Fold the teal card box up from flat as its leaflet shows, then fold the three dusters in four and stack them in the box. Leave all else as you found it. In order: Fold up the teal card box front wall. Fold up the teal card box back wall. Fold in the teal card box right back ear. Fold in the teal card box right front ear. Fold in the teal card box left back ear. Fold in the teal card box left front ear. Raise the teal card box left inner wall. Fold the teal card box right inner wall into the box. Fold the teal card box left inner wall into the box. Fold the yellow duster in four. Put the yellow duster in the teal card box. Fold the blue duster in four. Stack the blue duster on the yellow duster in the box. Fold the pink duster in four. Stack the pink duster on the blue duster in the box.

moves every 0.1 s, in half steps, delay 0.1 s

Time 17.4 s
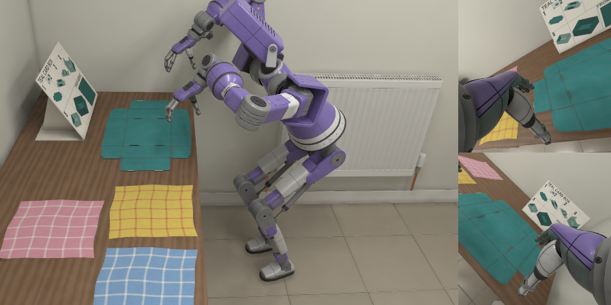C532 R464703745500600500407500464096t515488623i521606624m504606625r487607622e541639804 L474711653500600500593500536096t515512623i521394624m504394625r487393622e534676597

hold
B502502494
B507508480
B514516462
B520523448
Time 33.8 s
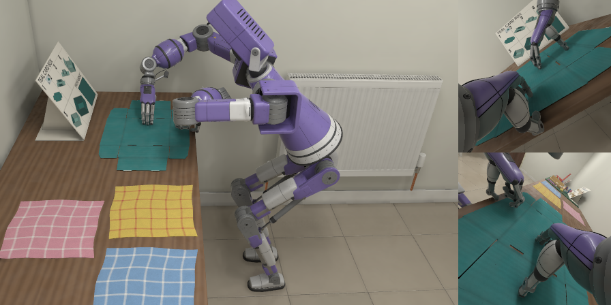C532 R433753723499600497509497400096t515487623i521606624m504607625r487607622e486682785 L473756698477597498597523509022t516478607i517427607m506456574r490460566e478698635

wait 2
Rt501505501
Rm499493502 L494502501
Rt501506501
hold
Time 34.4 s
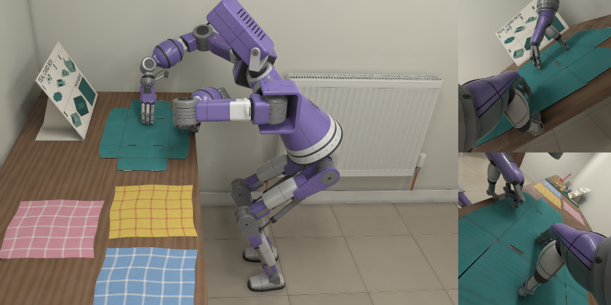C532 R433753723499600497509497400096t515487622i521606624m504607625r487607622e486682785 L472756698477597498597523509022t516478607i517427607m506456574r490460566e478698635

hold
Rt501504501
L500504500
L500508500
Rm500492502 L497508500
L496506499
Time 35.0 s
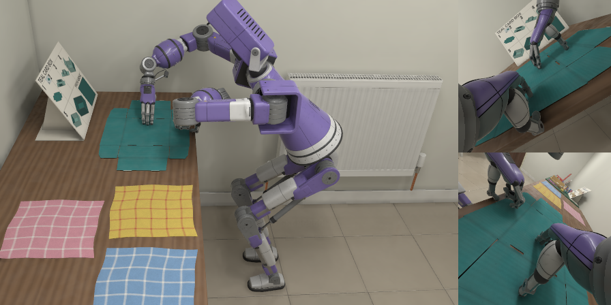C532 R433753723499600497509497400096t515488622i521606624m504607625r487607622e486682785 L473756698477597498597523509022t516478606i517427607m506456574r490460566e478698635

Lt501501500
L493504500
Rm500492502 L491504498
L490504500
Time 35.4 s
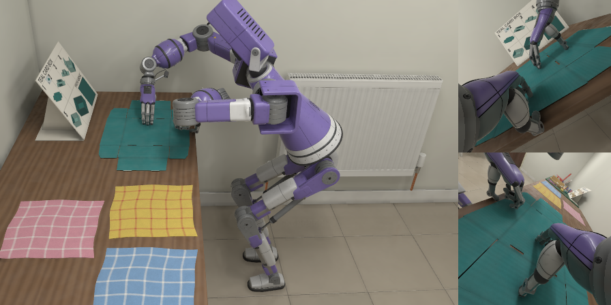C532 R433753723498600497509497400096t515488622i521606624m504607625r487607622e486682785 L472756698478597498597522509022t516479606i517427607m506456574r490460566e478698634

L491504498
Rm500491502 L490504500
L488502499
hold
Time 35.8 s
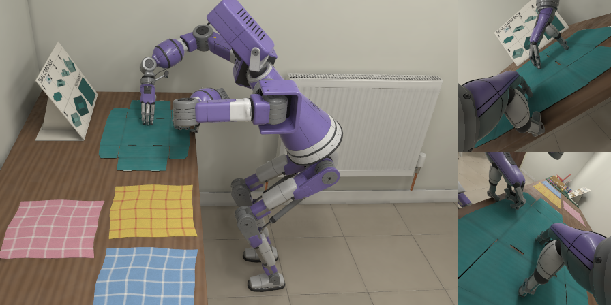C532 R433753723498600497509497400096t515488622i521606624m504607625r487607622e486682785 L472756698478597498597522509023t517480606i517427607m506456574r490460566e478698634

L487504498
L486504499t501498500
hold
Lt501497500
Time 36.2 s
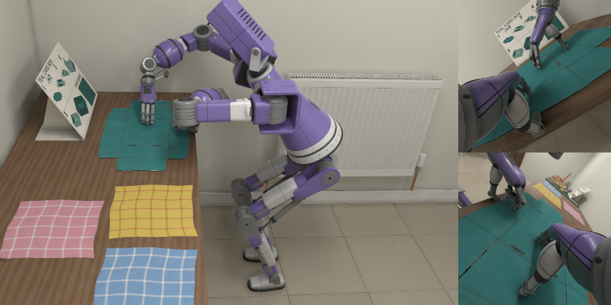C532 R433753723498600497509497400096t515488622i521606624m503606625r487607622e486682785 L471756698478598498597522508024t516481607i517427607m506456574r490460566e478698633

R502524504 L488504499t501496499
Rt502504501
Rm502492503 Lt501495499
hold
L490502500t501494499
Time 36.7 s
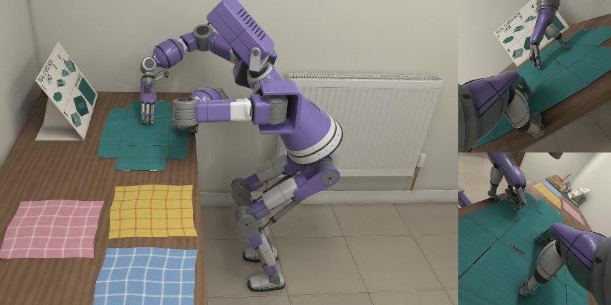C532 R433753723498600497509497400096t515488623i521606624m503606626r487607622e486682785 L471756698478598498597522508025t516481607i517427607m506456574r490460566e478698633

L490500500
R503524502505498496500m502493502 L490498500t502493499
L490494500
Rm502493501 L490490500t502492498
L490488500t502491497
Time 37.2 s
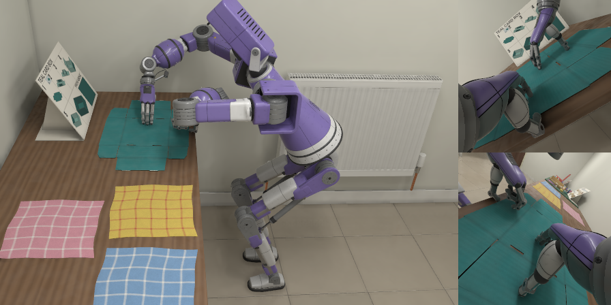C532 R433753723498600496509496400096t515488623i521606624m504606626r487607622e486683785 L471755698478597498597522508025t516482607i517427607m506456574r490460566e478697633

L488488499
R505524504 L487488500500498500500t502490497
L489486502t502490497
Rm503494502 L489486502
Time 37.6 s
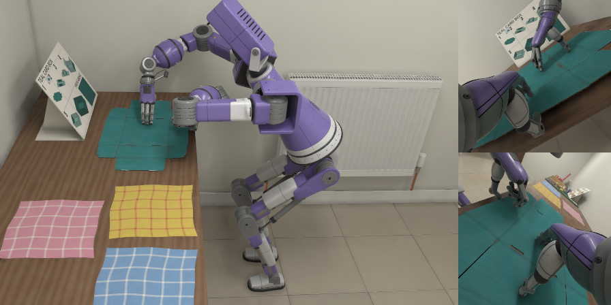C532 R432753723498600497509497400096t515488623i521606624m503606625r487607622e486682785 L470753698478597498597522509025t516481607i517427607m506456574r490460566e478697633

L487486500
L486484499
L484482501t503491497
Rm503494501 L484480501
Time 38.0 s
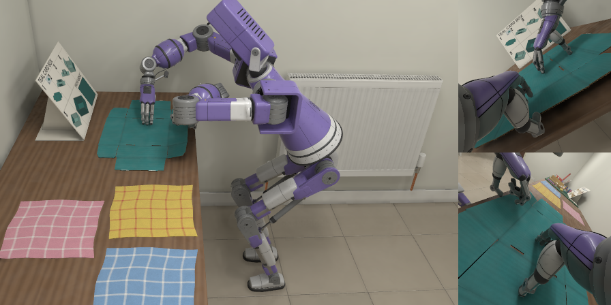C532 R432753723498600497509497400096t515488623i521606624m503606625r487607622e486682785 L470750698478598498597522509024t516481607i517427607m506456574r490460566e478695632

L488482499t500499500
L488482499t498505502
L487482500t498506502
L483482500
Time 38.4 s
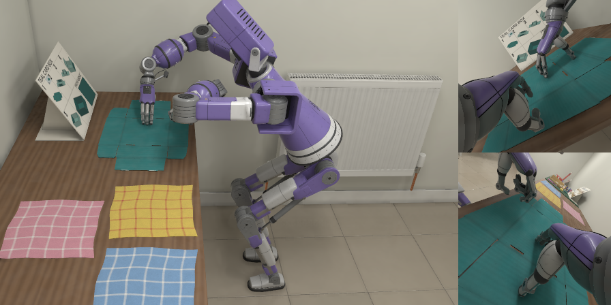C532 R432753723498600497509497400096t516488623i521606624m504606625r487607622e486682785 L467746698478597498597523509019t517476606i517427607m506456574r490460566e478692631

Rm503495502 L483484500
L488492499
hold
hold
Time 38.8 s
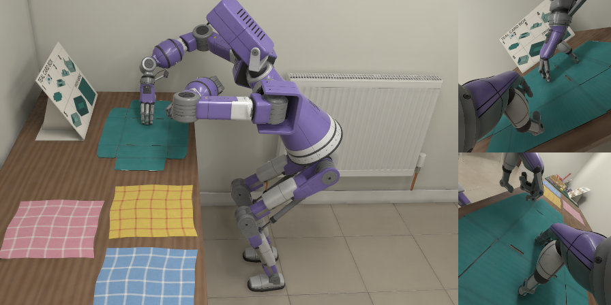C532 R432753723498600497509497400096t516488623i521606624m504606625r487607622e486682785 L464743697478597498597522509022t517479606i517427607m506456574r490460566e478691629

Rt500504500
hold
hold
Rm504494502
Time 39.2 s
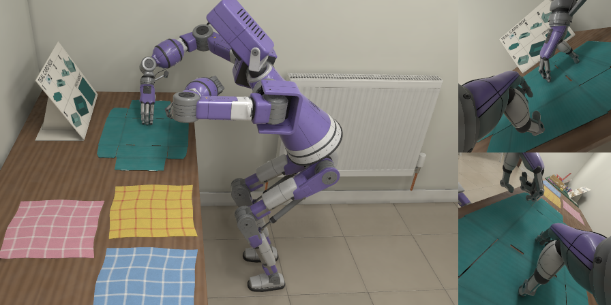C532 R432753723498600497509497400096t516488622i521606624m504607625r487607622e486682785 L464743697478597498597523509022t517479606i517427607m506456574r490460566e478691629

hold
Rt500504501 Lt499504500i499496500
L502504501t498510506i498491506
L504506501500500497500t499513512i499486514
L509510502501500496500t499513516i499489516
L510512500502500494500t501509512
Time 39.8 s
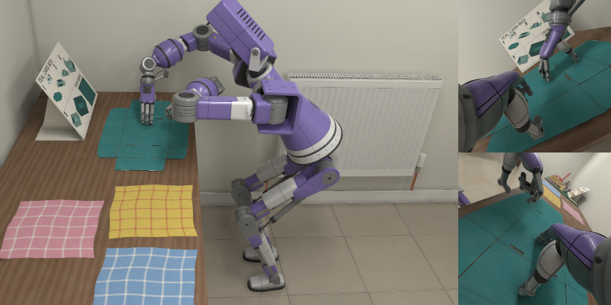C532 R432753723498600497508497400096t516488622i521606624m504606625r487607622e486682785 L465744697479598498597522509040t515490616i515414619m506456574r490460566e478692630

Rm503495502 L512512501500500493500t500505506i500498504
L512512501500500493500t501501501
L510512503500500493500t501500500
L510512503t500501500
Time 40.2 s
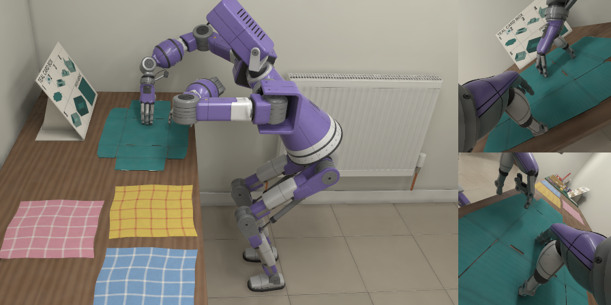C532 R432753723498600497508497400096t515488622i521606624m504606625r487607622e486682785 L468746698483599498598517509048t516496625i515410626m506456574r490460566e478694630

Rt499504501 L509510502501500496500t499501500
L506508499
hold
hold
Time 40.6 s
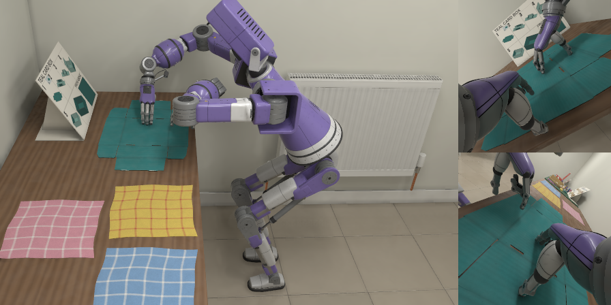C532 R432753723498600497508497400096t515488622i521606624m504606625r487607622e486682785 L470748698486599499598514510049t515497625i515410626m506456574r490460566e478695630

L499500502
hold
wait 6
L493508500
L488514499e501498496
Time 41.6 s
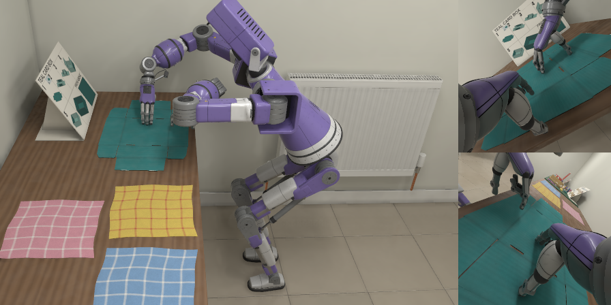C532 R432753723498600497508497400096t515488622i521606624m504606625r487607622e486682785 L470748698486599499598514510049t515497625i515410626m506456574r490460566e478695630

L487518498
L488516499
hold
hold
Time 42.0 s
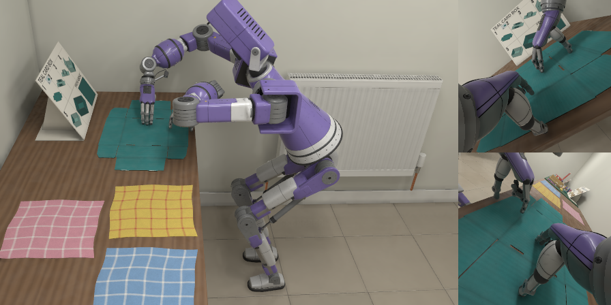C532 R432753723498600497508497400096t515488622i521606624m504606625r487607622e486682785 L468751698486599499598514510049t515497625i515410626m506456574r490460566e478696629

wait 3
L500502500
hold
Rm503496502
Rm503496501
Rt499504501
hold
L499502502
L499504502
Rt499505501 L497506500
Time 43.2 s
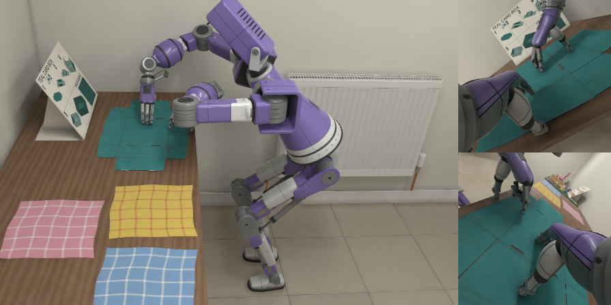C532 R432753723498600497508497400096t515488622i521606624m504606625r487607622e486682785 L468751698486599499598514510049t515497625i515410626m506456574r490460566e478696629

L498506499
L497506500
L496504499t500499500
L494504498
L493502500500500500500
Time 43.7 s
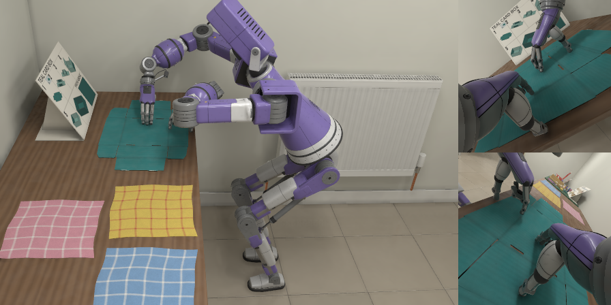C532 R432753723498600497508497400096t515488622i521606624m504607625r487607622e486682785 L468752698486599499599514509050t515498624i515410626m506456574r490460566e478696629

L493502500
L491502498t500497500
Rm503496502
L493502500
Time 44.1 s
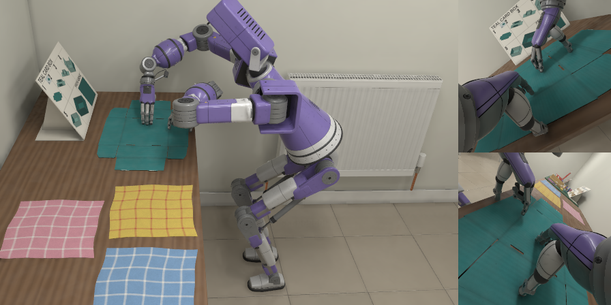C532 R432753723498600497508497400096t515488622i521606624m504607625r487607622e486682785 L466752698486599499599514509050t515498624i515410626m506456574r490460566e478696628

hold
hold
Rm504495502 Lt500497500
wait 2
Rt498505501
Lt500496501
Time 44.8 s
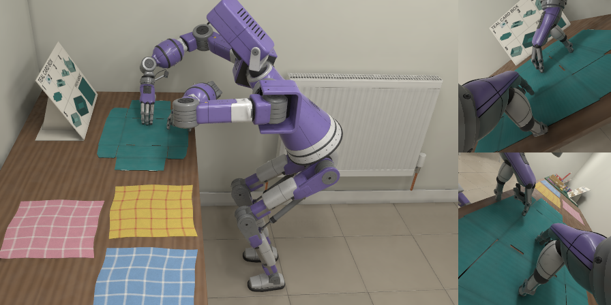C532 R432753723498600497508497400096t515488622i521606624m504606625r487607622e486682785 L466751698486599499599514509049t515497625i515410626m506456574r490460566e478696628

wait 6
Lt500496500
hold
hold
Rt499505501
hold
hold
Rm503495501 Lt500497500
hold
hold
hold
hold
hold
L500504500
L500506500
L500506500
